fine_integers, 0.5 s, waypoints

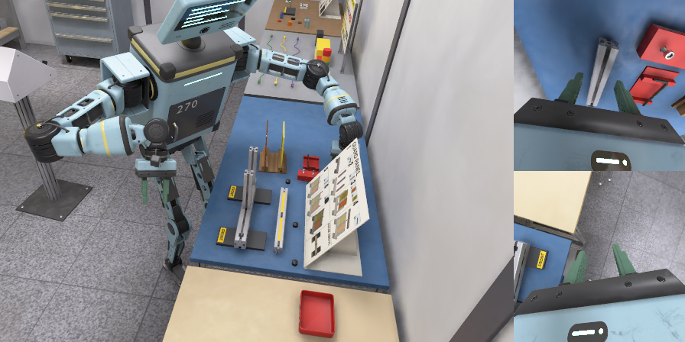R 407 -386 229, 33 -34 -88, -36 -91 21, 48. L 539 421 49, -16 21 -97, -79 -61 0, 58. Base. Camera 1202 -784 1043, -54 56 -63, 68 73 6
40697,-38618,22878,27592,-4641,5674,4758,53871,42051,4942,-26941,13327,3563,5764,0,0,0

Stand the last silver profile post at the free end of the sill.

40697,-38621,22890,27699,-4683,5518,4758,53844,42050,1704,-26935,13331,3532,5764,-5,-31,2
